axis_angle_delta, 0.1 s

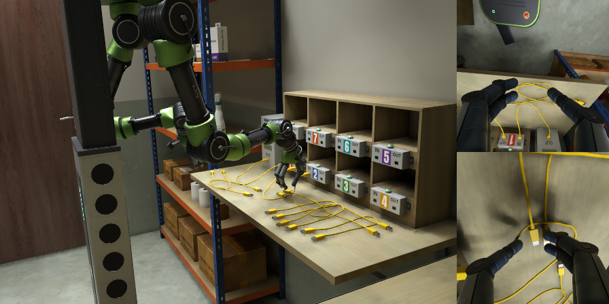R 569 -35 908, -6 9 -99, -99 -10 5, 32, tips 0 -25 144, 12 24 146, -12 25 146. L 284 218 977, 27 0 -96, 0 100 0, 46, tips 0 32 145, 12 -32 146, -12 -31 146. Base. Camera -244 -1295 1402, 40 89 -23, 91 -42 -5

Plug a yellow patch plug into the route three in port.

right position: -0.2 1.4 -1.1; rotation: -0.02 0.04 1.00 1.5; gripper: 2.6; thumb: 0.0 0.3 0.1; index: 0.0 -0.3 0.1; middle: 0.0 -0.3 0.0
left position: 0.0 0.0 0.0; gripper: 4.7; thumb: 0.0 0.1 0.0; middle: 0.0 0.0 0.0
base: 0.0 0.0 0.0
